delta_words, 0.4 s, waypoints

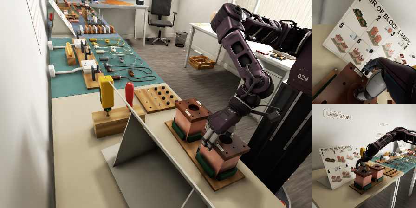R 225 397 389, 4 100 4, -90 5 -43, 47, tips 12 9 104, 20 69 105, 6 69 105, -8 33 54, -18 33 49. Base. Camera 519, 6 57 82, 99 -10 0

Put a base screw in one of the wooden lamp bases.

R up 45 open 1t500499500i500501500m500500500r500500501l501499501 B500500500
